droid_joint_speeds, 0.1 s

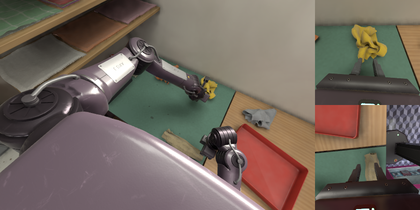R joints -13 -1 -19 114 -26 -103 -47, 347 -77 101, 0 -1 -100, -100 -1 0, 40. L joints 76 16 -122 66 -22 -29 -51, 664 77 72, 65 -7 -75, -12 -99 -1, 32. Torso joints 852. Base. Head 35 59. Camera 111 39 747, 41 29 -86, 57 -82 0

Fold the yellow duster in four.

[0.00, 0.00, 0.00, 0.00, 0.00, 0.00, 0.00, 0.63, -0.21, -0.33, 0.08, -0.50, -0.13, 0.12, 0.03, 0.71, 0.000, 0.000, 0.000, 0.00, 0.00, 0.00]
